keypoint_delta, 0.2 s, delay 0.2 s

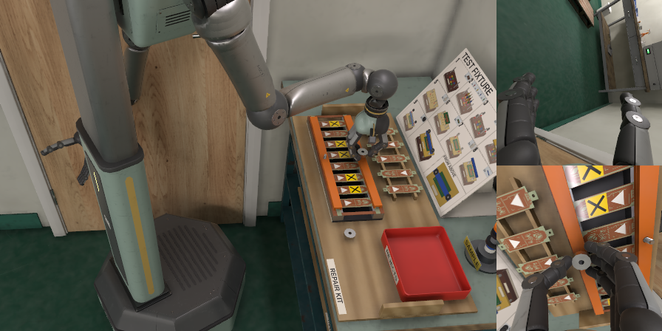R 361 992 1041, -1 100 -1, -99 -1 12, 26, tips 0 -19 145, 23 17 146, 0 24 147, -23 16 146. L -564 1190 1151, -64 47 -61, -63 -77 7, 126, tips 0 76 145, 23 -74 147, 0 -74 147, -23 -74 147. Base. Camera 1845, 2 71 70, 100 -3 0

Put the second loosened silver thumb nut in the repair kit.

R499500504474499524527499473t500519491i500491496m500484495r500491496 L500500500 B500500500
